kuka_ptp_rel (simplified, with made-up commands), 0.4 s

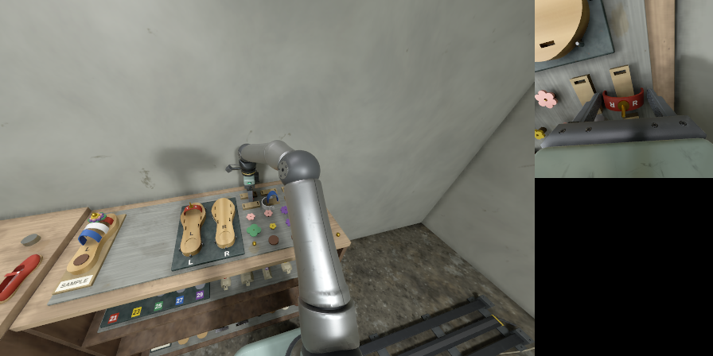R joints 8 48 24 70 -19 66 -67, 675 55 35, -1 0 -100, 99 -12 -1, 83. Torso joints 463. Base. Camera 17 129 623, 77 -19 -60, -24 -97 0

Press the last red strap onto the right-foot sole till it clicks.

GRIP(53.0)
